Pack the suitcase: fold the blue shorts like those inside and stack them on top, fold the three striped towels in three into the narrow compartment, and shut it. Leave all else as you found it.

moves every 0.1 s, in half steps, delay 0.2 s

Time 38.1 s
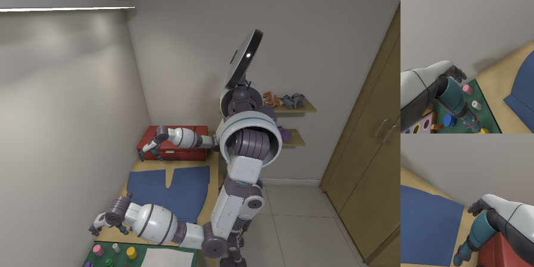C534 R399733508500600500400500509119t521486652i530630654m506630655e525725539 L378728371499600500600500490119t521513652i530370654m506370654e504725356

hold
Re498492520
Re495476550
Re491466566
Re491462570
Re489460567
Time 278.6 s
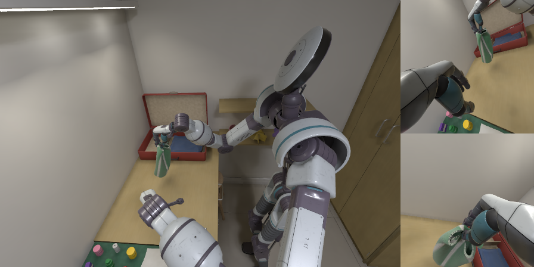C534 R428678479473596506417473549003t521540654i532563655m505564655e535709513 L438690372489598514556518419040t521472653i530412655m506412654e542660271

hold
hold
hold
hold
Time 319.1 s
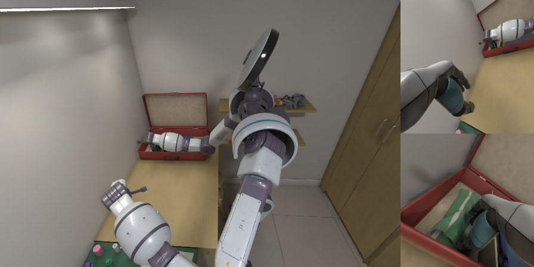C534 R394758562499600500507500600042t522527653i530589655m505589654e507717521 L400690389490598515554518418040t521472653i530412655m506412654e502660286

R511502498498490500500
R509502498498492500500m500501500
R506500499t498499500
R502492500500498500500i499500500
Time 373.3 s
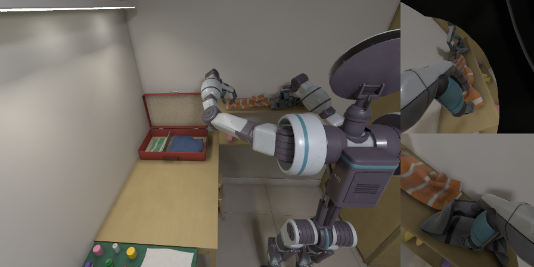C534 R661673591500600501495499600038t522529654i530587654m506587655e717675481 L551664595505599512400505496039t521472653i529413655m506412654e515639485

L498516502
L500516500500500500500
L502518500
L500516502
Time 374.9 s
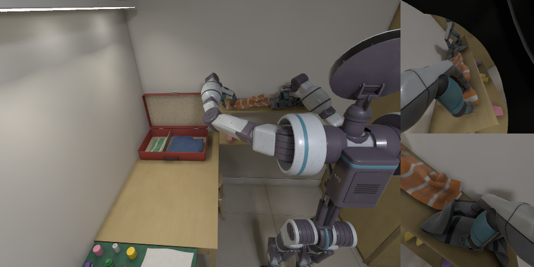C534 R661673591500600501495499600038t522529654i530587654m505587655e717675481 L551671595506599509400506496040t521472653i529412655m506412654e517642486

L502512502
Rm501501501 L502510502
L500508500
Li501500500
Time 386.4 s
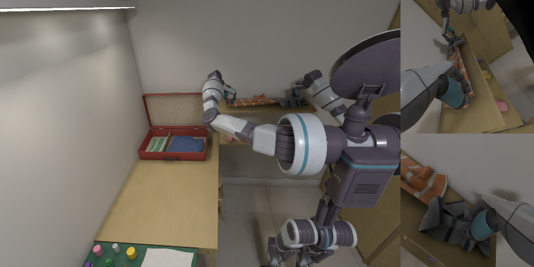C534 R681668591499600501495499600000t521548654i529568655m506569652e729672478 L553667596500598518400501496003t521452653i529426654m504432657e514641484

hold
R518500500
R523500499
R525500499
R525498499 Li500517494
R523498499
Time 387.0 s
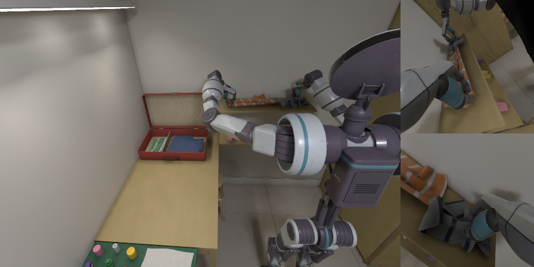C534 R682668591499600501495499600000t521548654i529568655m506569652e730672478 L553667596500598518400501496003t521452653i529425654m504431658e514642484

hold
R510500500 Lt502483492i500523492
hold
Lt501485493
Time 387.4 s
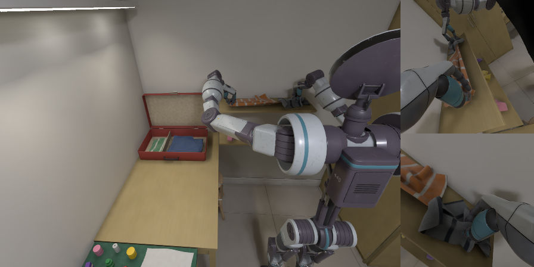C534 R685668591499600501495499600000t521548654i529568655m506569652e731672477 L552667596500598518400501496000t523443650i530419656m506443652e514642484

hold
hold
Lt501489495i499516494
hold
hold
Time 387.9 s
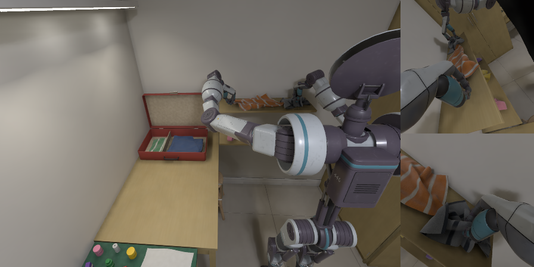C534 R686667591500600501495499600000t521548654i529568655m506569652e731672477 L551667596499598518400500495000t523439648i530427654m506445651e514641484

Lt501489495m501499499
hold
hold
L512492501500500498500t501491496i500514495
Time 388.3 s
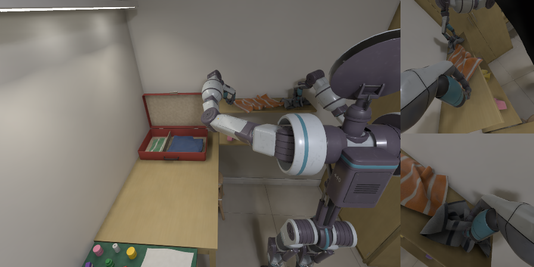C534 R686668591500600501495499600000t521548654i529568655m506569652e731672477 L551667596499598518400500495000t523439648i530427654m507443651e514641484

L524482501501500494500t499504500i500504498m499491502
L538474502500500492500t498527504i500487501m499477504
L549470503500500492500t498538505i500481501m498461506
L557466502500500490500t498533505i500477502m499470503e512494509
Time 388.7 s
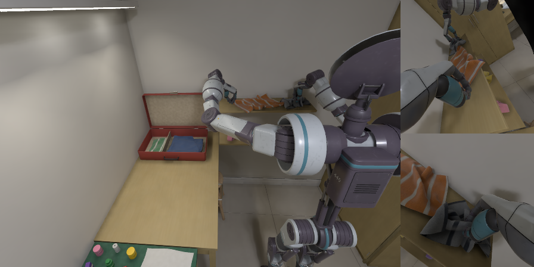C534 R686667591500600501495499600000t521548654i529568655m506569652e731672477 L556663596503598518400504495000t523444649i530426654m506436652e515641485

L561466501501500488500t499522501m500483499e512496509
L565472502501500486500i500494500m500494499e518504510
L567482503501500486500e522510511
L571490504498500489500t500502500m500499500e526510514
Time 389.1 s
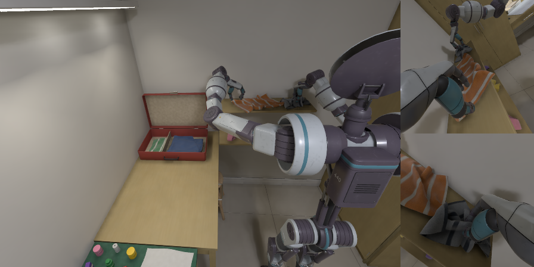C534 R686667591500600501495499600000t521548654i529568655m506569652e731672477 L570656597511598518401512495054t521479653i530403655m505405654e519641487

L572496506498502491500e527510516
L574502506497502493500t500499501e531510517
L572500506497500495500
L573496504499500496500
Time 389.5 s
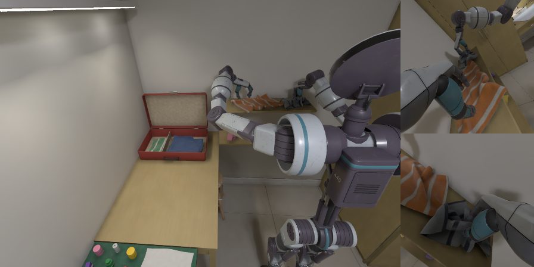C534 R686668591500600501495499600000t521548654i529568655m506569652e731672477 L584655598517597517402518496057t521481653i530403655m505404655e523642490

L573502504499500496500
L573506504497502495500
L572506506497502497500
L574506506497500497500
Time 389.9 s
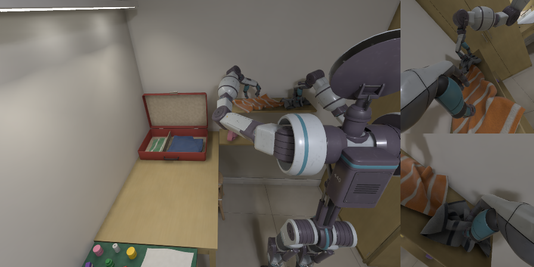C534 R686668591500600501495499600000t521548654i529568655m506569652e731672477 L602655599521597514402521496056t521480654i530403655m505404654e533644495

L575508504497500495500
L573510504e538500513
L570510506498500498500e538498513
L565508504499500496500e538502513
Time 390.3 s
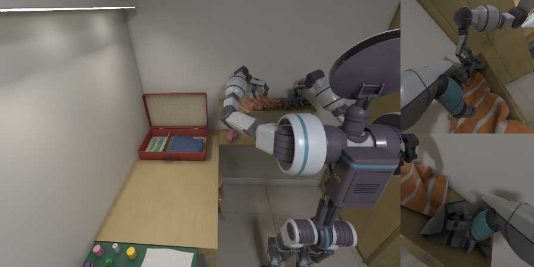C534 R686668591500600501495499600000t521548654i529568655m506569652e731672477 L619657600523597512403523496056t521480654i530403655m505404654e543645498

L554516504e535508510
L540510505498500498500e525504508
L528504502
L515504499
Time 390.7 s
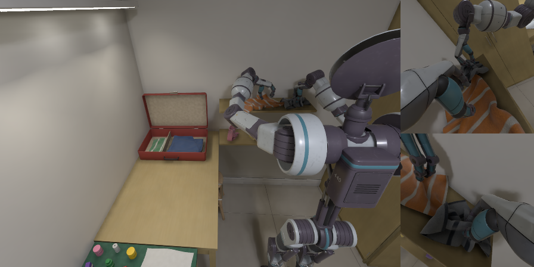C534 R686668591500600501495499600000t521548654i529568655m506569652e731672477 L630659601524596511403525496056t521480654i530403655m505404654e549645500

hold
hold
hold
hold
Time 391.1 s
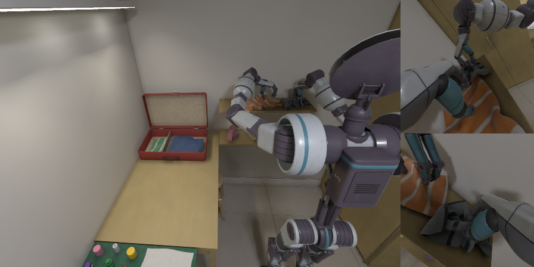C534 R686667591500600501495499600000t521548654i529568655m506569652e731672477 L633660601525596510403526495056t521480654i530403655m505404654e551645501

L500500500498494500500t500501500m500499500
L500498498498488502500t500505500i499496500m500495500
L499498496496482501500t500506500i499494500m500494500
L501496496494476501500
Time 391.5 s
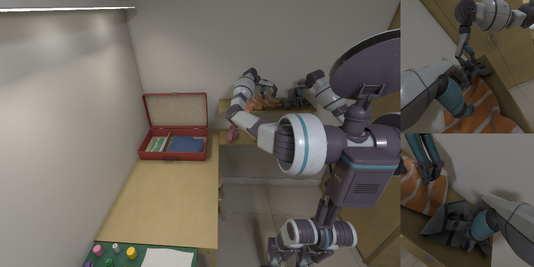C534 R686668591500600501495499600000t521548654i529568655m506569652e731672477 L633660601524597510404525491058t521481654i530403655m505403655e550646500

L501498496493470503500
L501498496493468505500
L501498496491468502500
L503496495491468502500
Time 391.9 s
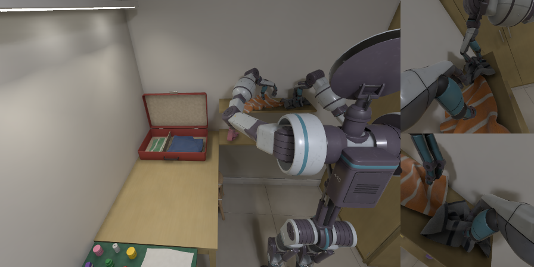C534 R686667591500600501495499600000t521548654i529568655m506569652e731672477 L632659600520598510407522469067t521486654i529398655m505398654e545648498

L503498497493468503500
L503498497493470503500e479492495
L503500497493470503500
L502498498493468503500
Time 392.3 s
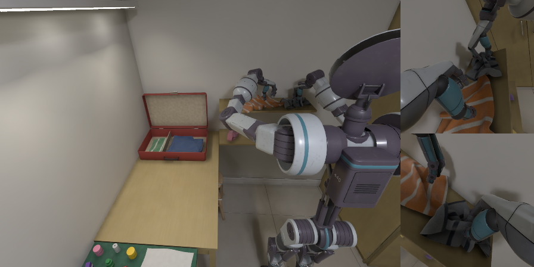C534 R686667591500600501495499600000t521548654i529568655m506569652e731672477 L633659599516598508417518447067t521486654i529398655m505398654e540647497

L502498498493468503500
L504500499491468502500
L504500499491468502500
L504500499493468503500
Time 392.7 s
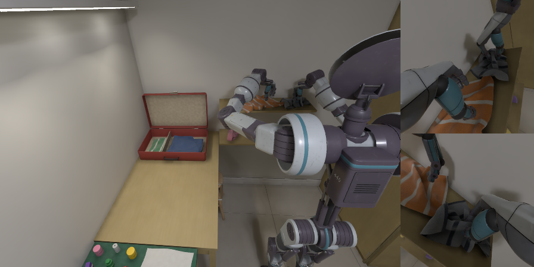C534 R686667591500600501495499600000t521548654i529568655m506569652e731672477 L633659599513599505433512427067t521486654i529398655m505398654e539645496

L506502499494468501500
L506506499494468499500
L508510500495468497500
L508514500495468497500
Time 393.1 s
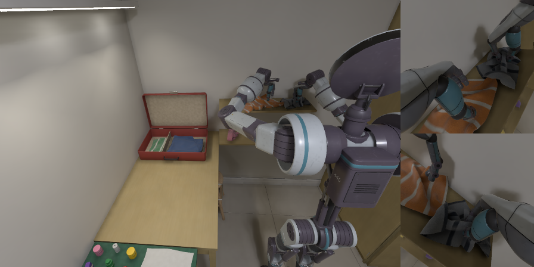C534 R686667591500600501495499600000t521548654i529568655m506569652e731672477 L634659598512599502453508412067t521486654i529398655m505398654e540645497

L506520499495470497500
L506524501497472497500
L504532501498482500500e502508498
L500540498
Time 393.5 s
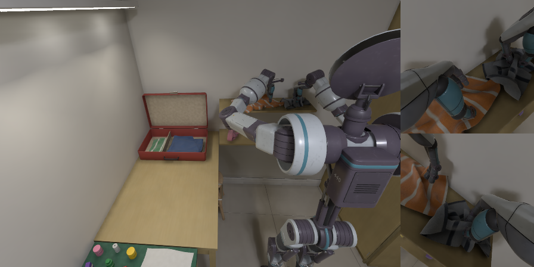C534 R686667591500600501495499600000t521548654i529568655m506569652e731672477 L636663598515599501474505403067t521486654i529398655m505398654e542647497

L498538500
L498534500
L500524500
L500518500
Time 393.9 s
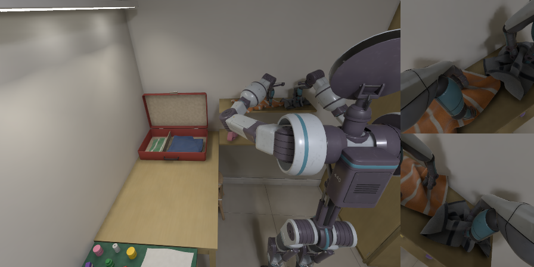C534 R686668591500600501495499600000t521548654i529568655m506569652e731672477 L636671598514599502477505403067t521486654i529398655m505398654e541650496

hold
Lt501501500
hold
hold
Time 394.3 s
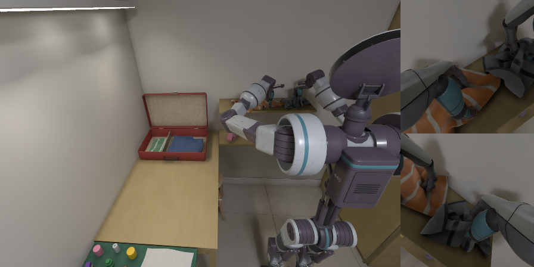C534 R686667591500600501495499600000t521548654i529568655m506569652e731672477 L636673598514599501477505403067t521485653i529398655m505398654e541651496

L502506500500500500500t501498500i500501500m500502500
L502506500t500495500i500504500m500505500
hold
Li500504500m500505500
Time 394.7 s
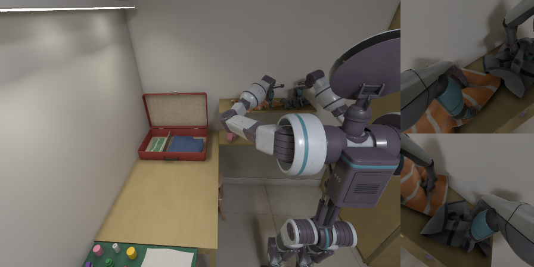C534 R686668591500600501495499600000t521548654i529568655m506569652e731672477 L636673598514599501477504403066t521485653i529398655m505399654e541651496

Lt500496500i500505500m500505500
Lt500496500i500506500m500505500
Lt500496500i500506499m500505500
Lt500496500i500507499m500505500
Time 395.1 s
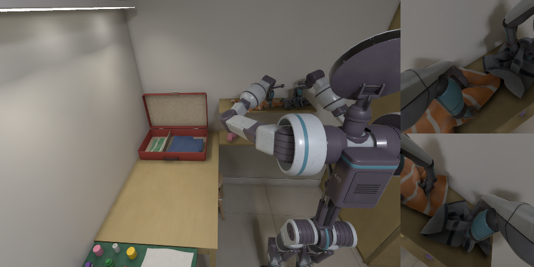C534 R686668591500600501495499600000t521548654i529568655m506569652e731672477 L636673598514599501477504403056t521482653i529405655m505406654e541651496

Lt500495500i500506500m500505500
Lt500495500m500505500
Lt500495500i501504500m500505500
Lt500495500i501506500m500505500
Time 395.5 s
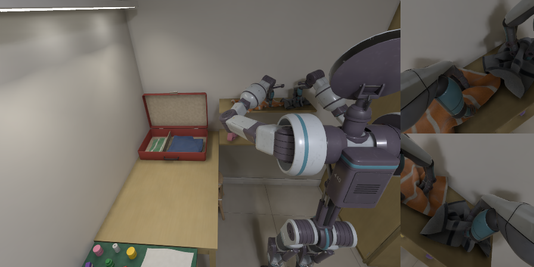C534 R686667591500600501495499600000t521548654i529568655m506569652e731672477 L636673598514599501477504403048t521480653i529412655m505411655e541651496

Lt500494500i500506500m500505500
Lt500494500i500505500m500505500
Lt500494500i500506500m500505500
Lt500494500i500506500m500505500
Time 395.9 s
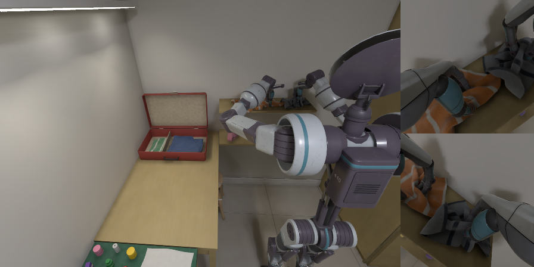C534 R686667591500600501495499600000t521548654i529568655m506569652e731672477 L636673598514599501477504403038t521475654i530418655m505416655e541651496

Lt500493500i500506500m500506500
Lt500493500i500506500m500506500
Lt500493500i500506500m500506500
Lt499493500i500506500m500506500
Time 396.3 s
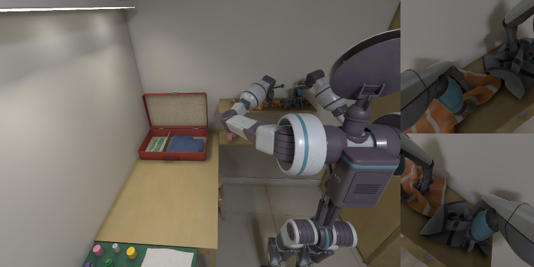C534 R686667591500600501495499600000t521548654i529568655m506569652e731672477 L636673598514599501477505403024t522469654i530426655m505423655e541651496

Lt499492499i500506499m500506499
Lt499492499i500507499m500507499
Lt500491499i500506500m500507499
Lt500497499i500505500
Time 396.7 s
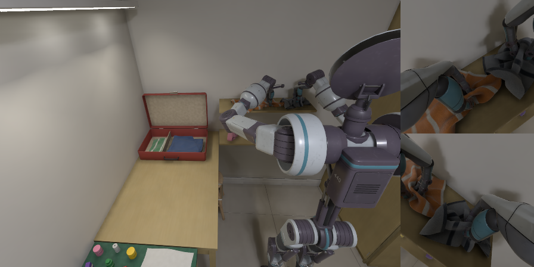C534 R686667591500600501495499600000t521548654i529568655m506569652e731672477 L636673598514599501477505403013t522464654i530432655m505428655e541651496

Li500506499m501501499
Lt500486497i499508497m501505498
Lt501475493i499513494m501508496
Lt502468489i499518491m501511495
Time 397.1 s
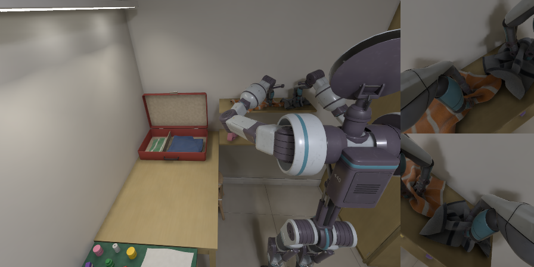C534 R686667591500600501495499600000t521548654i529568655m506569652e731672477 L636673598514599501477505403009t522463654i530437655m506430655e541651496

hold
Li497518492
Li492515494
L500506500
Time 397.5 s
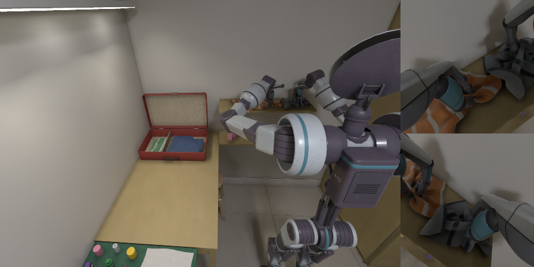C534 R686667591500600501495499600000t521548654i529568655m506569652e731672477 L636673598514599501477505403004t524459653i537439654m506432654e541651496

Lt502471490i495517493m500510496
Li500519491m500510496
Lt505470489
L498506502i502519492m501510496
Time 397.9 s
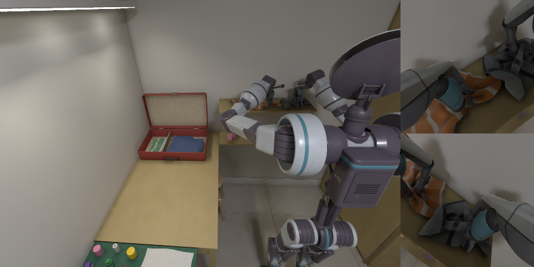C534 R686667591500600501495499600000t521548654i529568655m506569652e731672477 L637673598515599502477505403004t519460653i527437655m506433654e541651496

L496502501
L496496499498500502500
L496486499496500501500t505469489
L497478497496500501500
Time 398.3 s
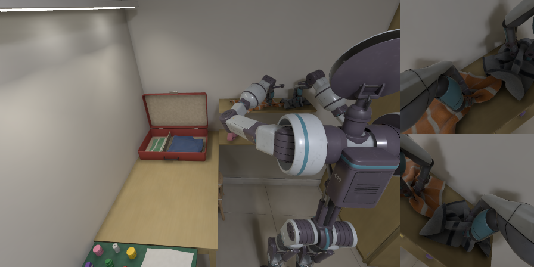C534 R686668591500600501495499600000t521548654i529568655m506569652e731672477 L636672598514599501477504403004t519460653i526437655m506434654e541651496

L495474497496500501500m500510495
L497476497i502520492
L497482497498500502500
L498492498t505468489
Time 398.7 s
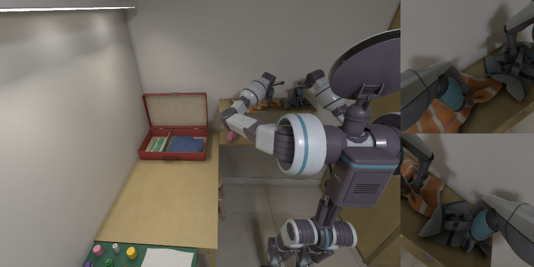C534 R686667591500600501495499600000t521548654i529568655m506569652e731672477 L635667598514599498477501403003t520460654i528437655m505435654e542648497

Li496518492m501509496
hold
Lm501509496
L500500500t505467488
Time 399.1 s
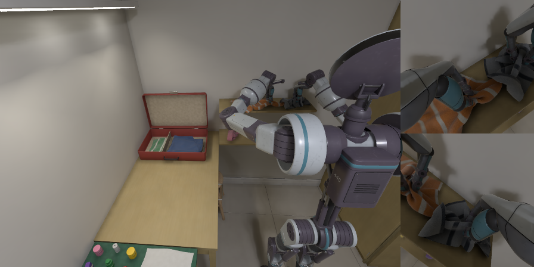C534 R686667591500600501495499600000t521548654i529568655m506569652e731672477 L635666597513599497477501403003t520460654i531439654m505435654e542647497

hold
hold
L496502501
L489502502
L483500502
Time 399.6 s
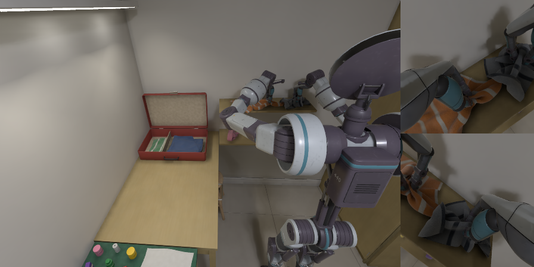C534 R686667591500600501495499600000t521548654i529568655m506569652e731672477 L635666597513599497477500403003t519460654i528439654m505436654e542647497

L477500501
L475500501
L475502503
L483502502
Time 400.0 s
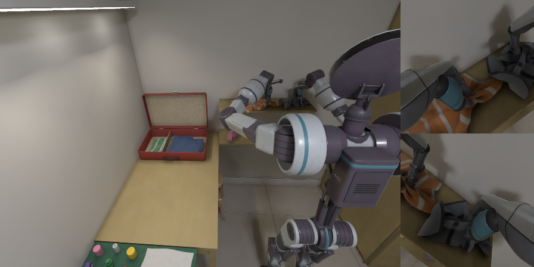C534 R686667591500600501495499600000t521548654i529568655m506569652e731672477 L631666598513599497477501403003t519460654i528439654m505436654e540647496

L489502502
hold
hold
L498500500
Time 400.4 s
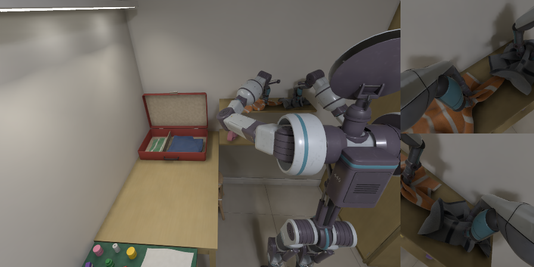C534 R686667591500600501495499600000t521548654i529568655m506569652e731672477 L628666598513599497477501403003t519460654i528439654m505436654e537648495

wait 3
L492500500
L485500501e489492495
L481500502
L481498502
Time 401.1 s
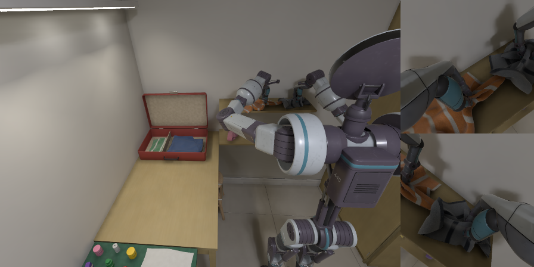C534 R686668591500600501495499600000t521548654i529568655m506569652e731672477 L627666598513599497477500403003t519460654i528439654m505436654e537648495

hold
hold
hold
hold
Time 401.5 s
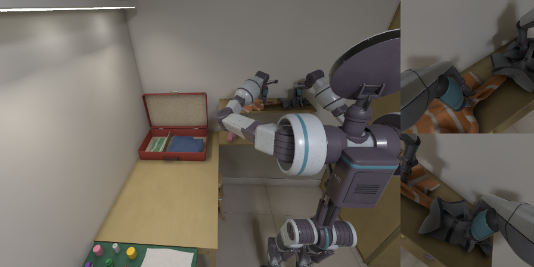C534 R685667591500600501495499600000t521548654i529568655m506569652e731672477 L624666598514599497477501403003t519460654i528439654m505436654e535647494

hold
L489500502
L485500503
L483500502m501509495
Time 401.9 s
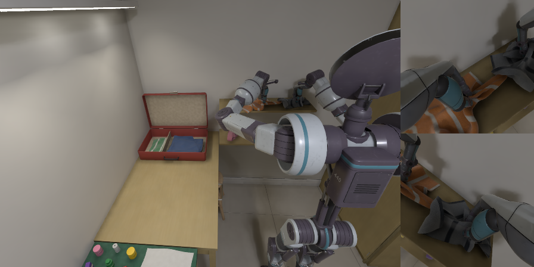C534 R685667591500600501495499600000t521548654i529568655m506569652e731672477 L624666598513599497477501403003t519460654i528439654m505436654e535647494

L484500500
L487500501
hold
L494500501
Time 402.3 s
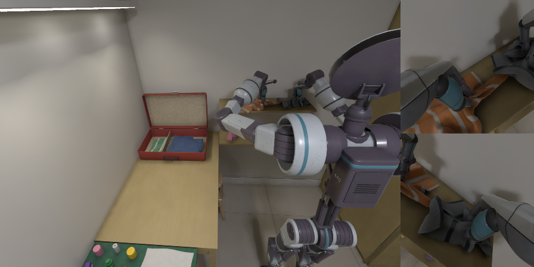C534 R685667591500600501495499600000t521548654i529568655m506569652e731672477 L622666598514599497477501403003t519460654i528439654m505436654e533647494

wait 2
L487500501
L481500502
L479500503
L481500502
